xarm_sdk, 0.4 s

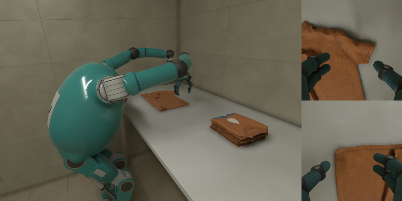R 595 1 110, -1 0 -100, -100 0 1, 79, tips 0 -48 146, 12 47 147, -12 47 147. L 662 308 108, 0 1 -100, 95 -31 0, 79, tips 0 49 145, 12 -47 147, -12 -47 147. Base. Camera -68 -993 490, 36 87 -34, 91 -40 -5
right.set_servo_cartesian([595.3, 1.2, 109.9, 179.3, 0.2, -89.8])
right.set_gripper_position(529)
right.move_thumb(0.0, -48.5, 145.8)
right.move_index(11.5, 47.1, 146.5)
right.move_middle(-11.5, 47.1, 146.8)
left.set_servo_cartesian([662.0, 308.4, 108.0, -179.9, -0.3, 71.7])
left.set_gripper_position(531)
left.move_thumb(0.0, 48.6, 145.3)
left.move_index(11.5, -47.3, 146.9)
left.move_middle(-11.5, -47.3, 146.8)
base.move(0.0, 0.0, 0.0)

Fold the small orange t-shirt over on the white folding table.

right.set_servo_cartesian([595.0, 0.8, 109.7, 179.2, 0.2, -89.8])
right.set_gripper_position(534)
right.move_thumb(0.0, -48.8, 145.8)
right.move_index(11.5, 47.5, 146.5)
right.move_middle(-11.5, 47.5, 146.8)
left.set_servo_cartesian([661.9, 308.2, 107.8, -179.8, -0.3, 71.7])
left.set_gripper_position(533)
left.move_thumb(0.0, 48.8, 145.3)
left.move_index(11.5, -47.2, 146.9)
left.move_middle(-11.5, -47.4, 146.7)
base.move(35.8, 0.0, 0.0)
